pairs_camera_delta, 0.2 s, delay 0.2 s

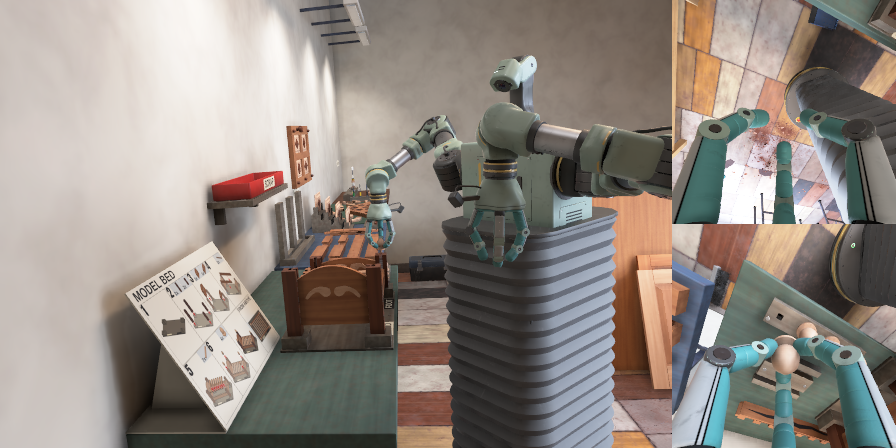R 160 71 1836, 7 98 18, -12 18 -98, 19, tips 0 -16 145, 16 10 145, -16 8 145. L 307 60 979, 3 98 21, -71 -12 70, 38, tips 0 28 147, 23 -13 147, -23 -13 146. Base. Camera 506, -8 -98 -17

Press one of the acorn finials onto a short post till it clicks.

R: position x=-77 y=-22 z=-87 rotation rx=-0.1 ry=+0.0 rz=-0.1 grip=-14 thumb thumb_x=+0 thumb_y=+23 thumb_z=-13 index index_x=-28 index_y=-19 index_z=-20 middle middle_x=+30 middle_y=-15 middle_z=-21 | L: position x=-1 y=+0 z=+0 grip=+1 thumb thumb_x=+0 thumb_y=+0 thumb_z=+0 index index_x=+0 index_y=+0 index_z=+0 middle middle_x=+0 middle_y=+0 middle_z=+0 | base forward=+0 left=+0 turn_left=+0.0
